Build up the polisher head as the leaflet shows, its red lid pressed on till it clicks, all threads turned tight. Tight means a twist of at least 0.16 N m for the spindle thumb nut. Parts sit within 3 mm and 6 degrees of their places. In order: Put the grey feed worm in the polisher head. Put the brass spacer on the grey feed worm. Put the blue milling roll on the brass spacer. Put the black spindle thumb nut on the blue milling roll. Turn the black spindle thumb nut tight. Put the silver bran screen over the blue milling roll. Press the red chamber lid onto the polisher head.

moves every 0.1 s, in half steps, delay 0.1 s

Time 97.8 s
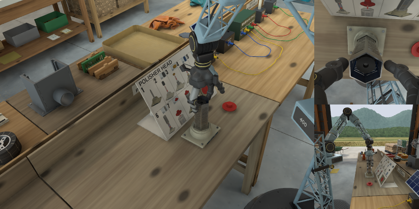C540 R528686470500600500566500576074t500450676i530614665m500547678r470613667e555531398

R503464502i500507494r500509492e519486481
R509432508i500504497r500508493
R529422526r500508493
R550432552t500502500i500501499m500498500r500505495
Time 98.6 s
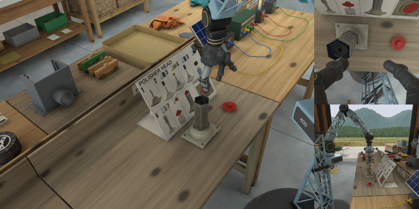C540 R544672486499600500566501576062t500455676i530624657m500541678r470620661e564525406

R567550562t500509498i500497503m500487497r500503497e473524575
R563556560t500502500i500501500m500498500r500505495e477526580
R555566555t500505500m500497500e476534585
R548578548t500504500i500500499m500494500r500506495e474540588
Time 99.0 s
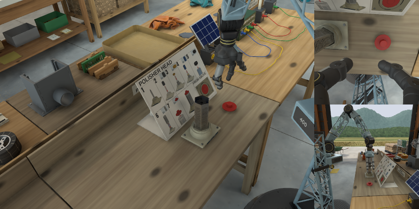C540 R559684500500600499565501576048t500461675i530624657m500533677r470618662e558531424

R542588539t500500501i500500499m500500501e474548591
R532600528t500500501m500500501r500505495e475554593
R520602518t500501500i500505496m500503500e479556587
R509588508i500505496m500502500r500502498e483550570
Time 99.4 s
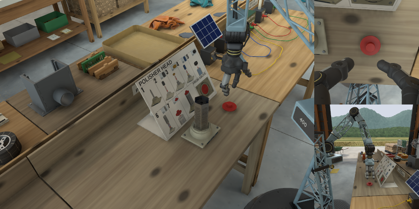C540 R567704508500600499565500576046t500463676i530620661m500532678r470622659e553543445

R503562502r500503497
R501530498r500503497
Rr500505496
hold
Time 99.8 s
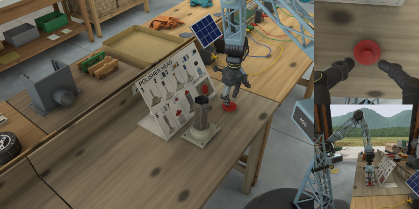C540 R568716509500600500565500576046t500464676i530624657m500533678r470620661e551548451

hold
R497508505
R495518508t500501500m500498500r500502498
R497526505t500505500m500495500
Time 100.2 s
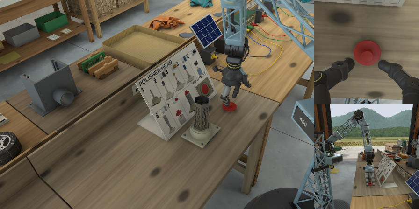C540 R567717509500600500566500575046t500464676i530625657m500533678r470623658e551549453

R499526502m500495500
R500522500t500505500m500495500
R500518500t500505500m500495500
R501512498t500504500m500495500
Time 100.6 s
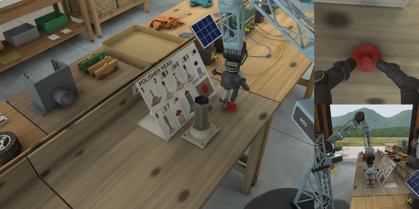C540 R567722510500600500566500575035t500469676i530625657m500528678r470622659e550553456

Rt500504500m500495500
Rt500504500m500495500
Rt500504500m500495500
Rt500503499m500494498r500502498
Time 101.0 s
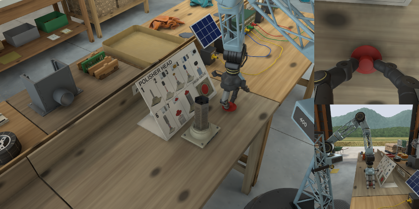C540 R567723510500600500566500576026t500473676i530625657m500523679r470622659e550553457

Rt500512496i500497503m500481492r500499501
Rt500520492i500493506m500469485r500496504
Rt500523490i500492506m500466483r500493506
R500494500t500523491i500492506m500466484r500491506
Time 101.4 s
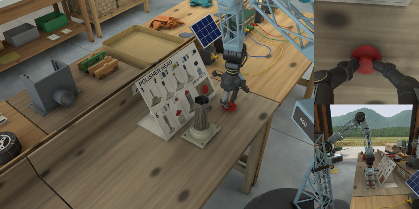C540 R567723510500600500566500576023t500475675i530618662m500521677r470618663e550553457

R500464500i500492506r500492506
R498428499i500492505r500492505
R494402494i500492505r500492505
R489390491i500492505
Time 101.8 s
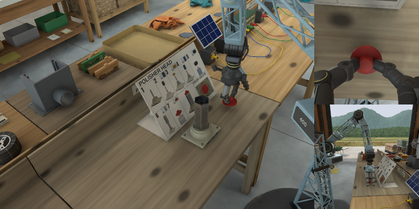C540 R566710509499600500566500575022t500475675i530608669m500521677r470607670e553544447

R479390481i500492505r500494504e518442402
R470394469i500492505r500495503e519448398
R461408458
R452422452r500499500
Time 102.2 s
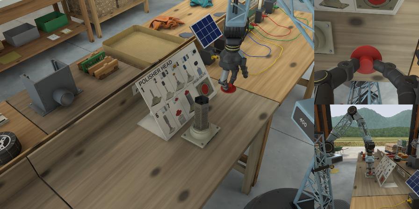C540 R560687503499600501566500575022t500475675i530599675m500521677r470601674e558531426

R442432443e543456426
R433438435r500499500e570446448
R429444430r500497501e572450459
R427452429e550466452
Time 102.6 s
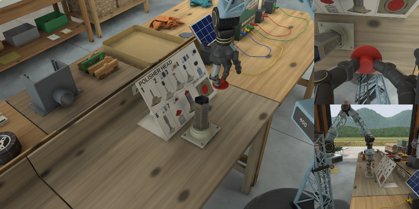C540 R547673490500600501566500575022t500475675i530598675m500521677r470599675e571521413

R425460425r500496502e527482444
R424466422
R434486433
R452514452
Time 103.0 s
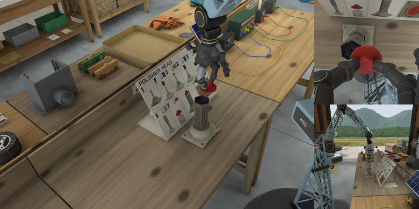C540 R531666473500600501566499575022t500475675i530598675m500521677r470595676e574518401

R473524475
R489514491
hold
hold
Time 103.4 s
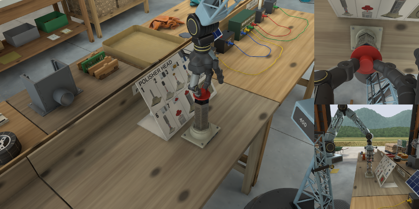C540 R527669470500600500566500575022t500475675i530598675m500521677r470595676e571520400

R500502500
R502512501
R502524501
R502526501
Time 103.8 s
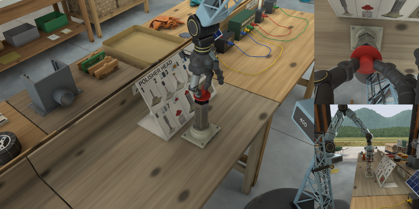C540 R528672470500600500566500575022t500475675i530598675m500521677r470595676e570521401

R502520501
R500514500
R500514500
R500512500
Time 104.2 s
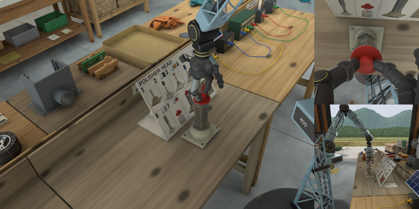C540 R527676470500600500566500576022t500475675i530598675m500521677r470595676e567523402

R500510500
R502514501
R502516501
hold
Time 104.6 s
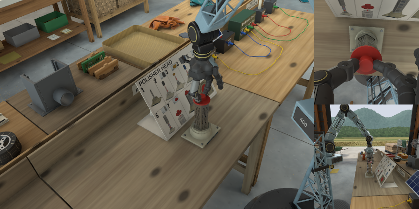C540 R527677470500600500566500576022t500475675i530598675m500521677r470595676e566523402

hold
R502512501t500511496m500482493
R502510501t500501500m500499500
R502508501t500499500m500501500
R502506501
R502504501t500499500
R502498501m500501500
R500482500t500495500i500502499m500505500r500502499
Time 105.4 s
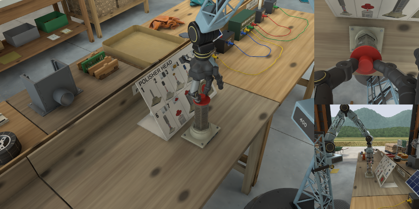C540 R528677470500600500566500575027t500472675i530598675m500523677r470595676e567523402

R500460500t500490501i500514492m500512501r500515491
R501438498t500486501i500515491m500514501r500517491
R499428497t500487501i500512492m500513501r500516490
R498426499500500500500t500492500i500506495m500508500r500515489
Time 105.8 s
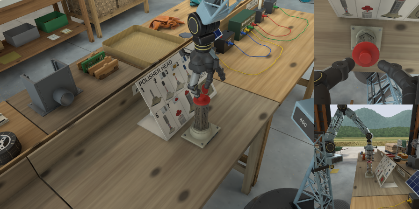C540 R528665470500600500566500575053t500460676i530612668m500536678r470612667e576518399

R498426499t500497500i500512490r500511491
R498434499i500513489r500509493
R498446499i500512490
R497470501i500508493r500502498
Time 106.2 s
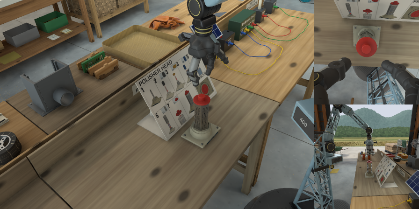C540 R527650470499600500566500575060t500457676i530620661m500540678r470624658e587513397

Ri500505496
R500500500i500502498r500501499
Rr500504496
hold
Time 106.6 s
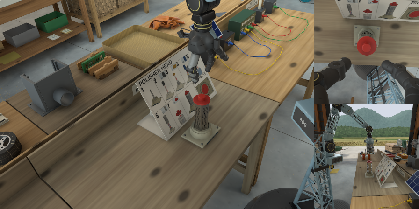C540 R527649470500600500566500575060t500457676i530624657m500540678r470622659e587513397

Rr500504497
hold
Rr500502498
hold
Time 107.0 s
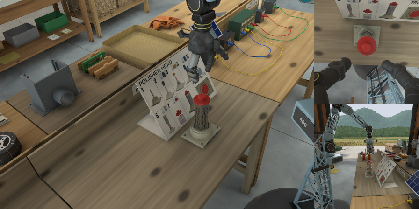C540 R527649470500600500566500575060t500457676i530625657m500540678r470625657e587513397

hold
hold
hold
hold
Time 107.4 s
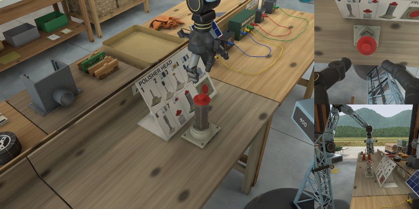C540 R527649470500600500566500575060t500457676i530625657m500540678r470625656e587513397

hold
hold
hold
hold
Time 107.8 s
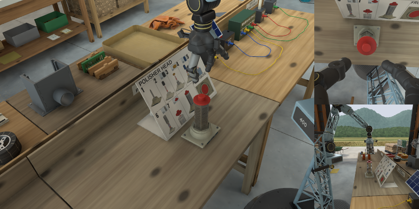C540 R527649470500600500566500575060t500457676i530625657m500540678r470625656e587513397

done
